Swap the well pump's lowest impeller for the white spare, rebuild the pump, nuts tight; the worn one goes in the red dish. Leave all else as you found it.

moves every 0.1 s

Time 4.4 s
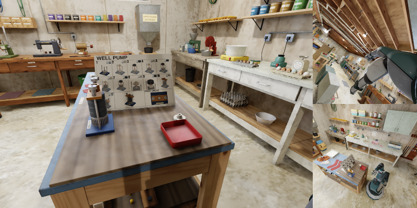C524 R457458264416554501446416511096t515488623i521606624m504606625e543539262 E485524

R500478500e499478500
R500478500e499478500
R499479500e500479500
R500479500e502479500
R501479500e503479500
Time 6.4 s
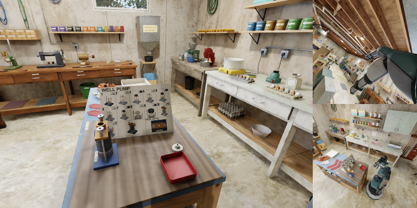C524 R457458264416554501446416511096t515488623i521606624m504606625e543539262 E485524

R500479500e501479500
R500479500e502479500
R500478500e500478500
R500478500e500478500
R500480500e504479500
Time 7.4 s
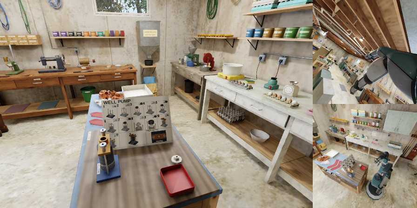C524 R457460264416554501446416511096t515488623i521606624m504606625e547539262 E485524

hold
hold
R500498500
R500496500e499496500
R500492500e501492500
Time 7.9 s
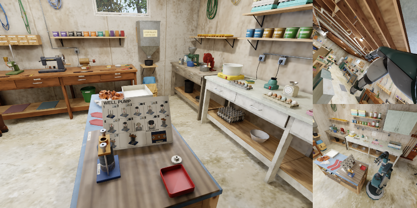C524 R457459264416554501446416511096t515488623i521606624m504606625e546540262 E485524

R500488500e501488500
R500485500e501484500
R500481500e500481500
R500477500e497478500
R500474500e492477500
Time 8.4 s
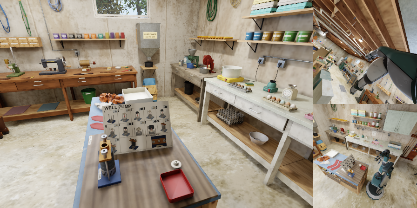C524 R457459264416554501446416511096t515488623i521606624m504606625e546539262 E485524

R499474500e491477501
R500475500e494477500
R501477500e500478500
R501477500e499478500
R500479500e501479500
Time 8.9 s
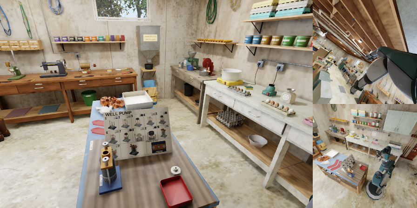C524 R457458264416554501446416511096t515488623i521606624m504606625e543540262 E485524

R499479500e500479500
R500478500e499478500
R500478500e500478500
R500478500e500478500
R500478500e501478500
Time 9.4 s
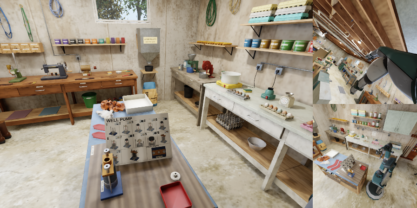C524 R457458264416554501446416511096t515488623i521606624m504606625e543540262 E485524

R500477500e499478500
R500478500e501478500
R500479500e503479500
R501478500e501478500
R501478500e500478500
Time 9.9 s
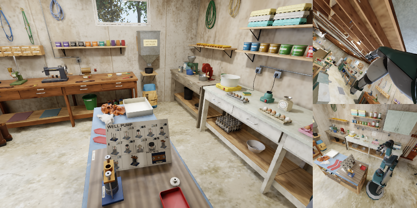C524 R457458264416554501446416511096t515488623i521606624m504606625e543540262 E485524

R500477500e498478500
R499478500e501478500
R500478500e501478500
R500478500e500478500
R501477500e499478500
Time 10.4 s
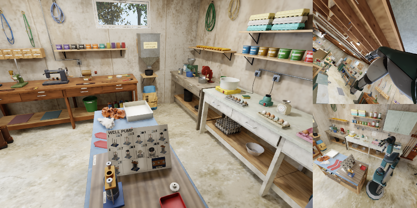C524 R457458264416554501446416511096t515488623i521606624m504606625e543540262 E485524

R500478500e500478500
R500479500e501478500
R500479500e502479500
R500479500e502478500
R500478500e499478500
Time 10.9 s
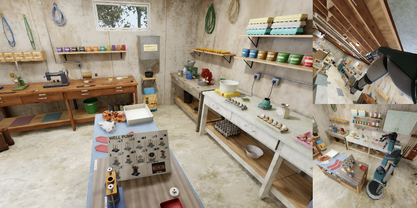C524 R457458264416554501446416511096t515488623i521606624m504606625e543540262 E485524

R500478500e500479500
R500478500e500478500
R500478500e502478500
R501480500e505479500
R500483500e510480499
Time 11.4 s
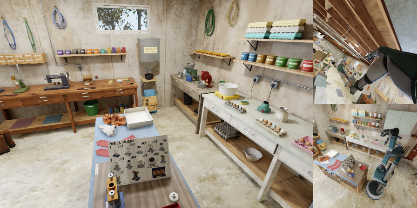C524 R457459264416554501446416511096t515488623i521606624m504606625e544540262 E485524

R500487500e510484499
R501491500e505490500
Re500496500
R500498500
hold
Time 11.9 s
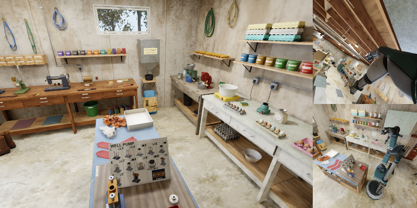C524 R457460264416554501446416511096t515488623i521606624m504606625e547539262 E485524

hold
hold
B500500498
B500500493
B500500486
B500500478
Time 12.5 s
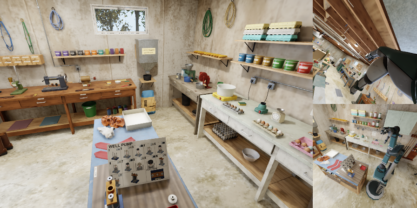C524 R457459264416554501446416511096t515488623i521606624m504606625e546539262 E485524

R500500501 B500500470
B500500463
B500500457
B500500450
B500500444
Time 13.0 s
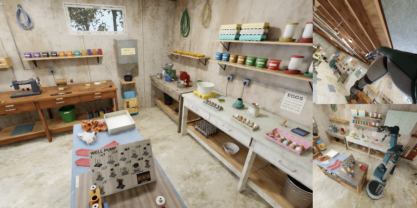C524 R457460264416554501446416511096t515488623i521606624m504606625e546539262 E485524

B500500439
B500500433
B500500429
R501499501 B500500425
B500500421
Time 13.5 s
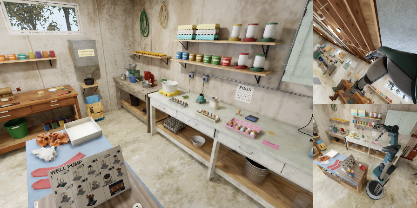C524 R457459264416554501446416512096t515488623i521606624m504606625e546539262 E485524

B500500417
R500500501500500500500 B500500415
B500500414
B500500412
R500500500 B500500411
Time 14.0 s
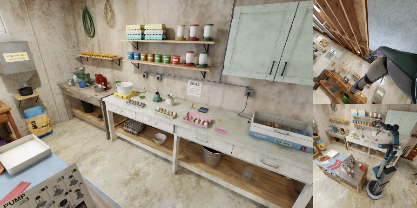C524 R457459264416554501446416512096t515488623i521606624m504606625e546539262 E485524

B500500411
B500500412
B500500413
B500500415
B500500418
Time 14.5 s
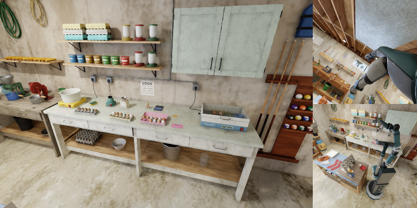C524 R457459264416554501446416512096t515488623i521606624m504606625e546539262 E485524

B500500421
B500500425
B500500429
B500500434
B500500439
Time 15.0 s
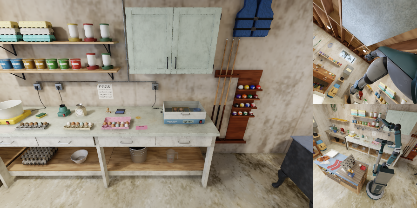C524 R457459264416554501446416512096t515488623i521606624m504606625e546539262 E485524

B500500445
B500500451
B500500458
B500500464
R500500499 B500500471
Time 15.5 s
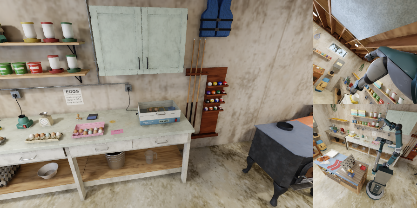C524 R457459264416554501446416512096t515488623i521606624m504606625e546539262 E485524

B500500479
B500500486
hold
B507500498
B520500500
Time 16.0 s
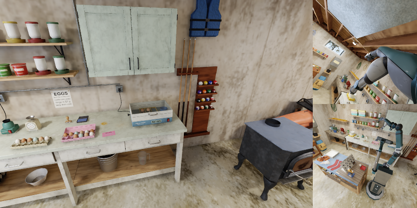C524 R457459264416554501446416511096t515488623i521606624m504606625e546539263 E485524

B536500500
B549500500
B556500499
B555500499
B547500499
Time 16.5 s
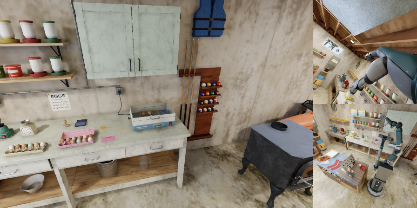C524 R457459264416554501446416512096t515488623i521606624m504606625e546539261 E485524

B535500500
B518500500
B505500502
B499500507
B500500515
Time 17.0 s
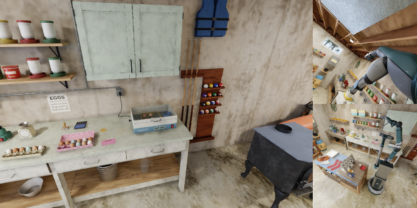C524 R457459264416554501446416511096t515488623i521606624m504606625e546539262 E485524

B500500523
R499500503 B500500530
B500500536
B500500542
R500500500500500500500 B500500549
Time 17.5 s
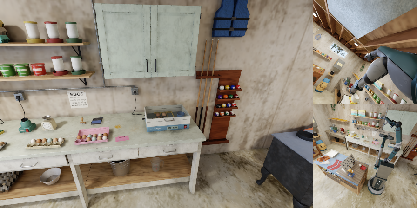C524 R457459264416554501446416511096t515488623i521606624m504606625e546539262 E485524

B500500555
B500500560
R500500498 B500500565
B500500570
B500500575
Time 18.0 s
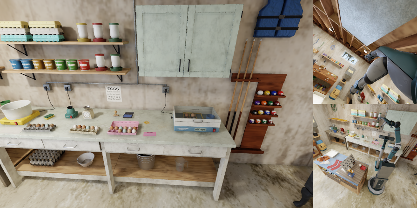C524 R457459264416554501446416511096t515488623i521606624m504606625e546539262 E485524

B500500578
B500500581
B500500584
R500500500500500500500 B500500587
B500500588
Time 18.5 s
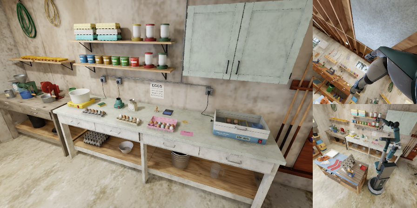C524 R457459264416554501446416511096t515488623i521606624m504606625e546539262 E485524

B500500588
B500500588
B500500589
B500500589
B500500587
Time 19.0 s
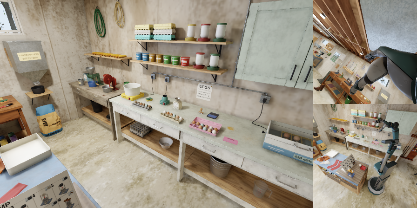C524 R457459264416554501446416511096t515488623i521606624m504606625e546539262 E485524

B500500584
B500500581
B500500578
B500500575
B500500571
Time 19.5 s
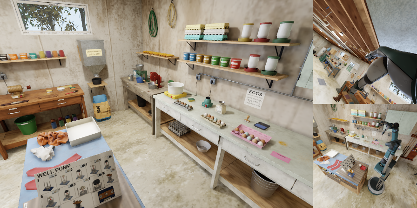C524 R457459264416554501446416511096t515488623i521606624m504606625e546539262 E485524

B500500566
B500500560
B500500554
B500500549
B500500543
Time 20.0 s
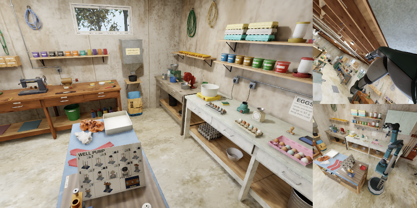C524 R457459264416554501446416511096t515488623i521606624m504606625e546539262 E485524

B500500536
B500500529
R501500501 B500500522
B500500515
B500500508
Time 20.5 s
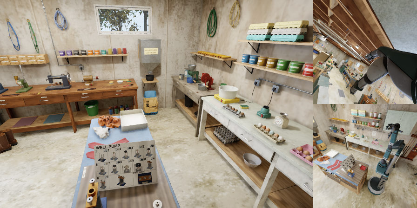C524 R457459264416554501446416511096t515488623i521606624m504606625e546539262 E485524

hold
R500500501500500500500
hold
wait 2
E507510
E523535
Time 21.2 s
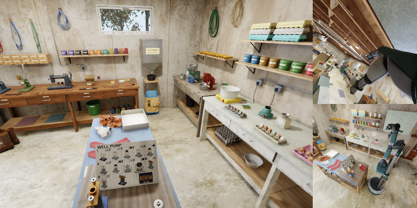C524 R457459264416554501446416512096t515488623i521606624m504606625e546539262 E485525

E545568
E562595
E569605
E561593
E541563
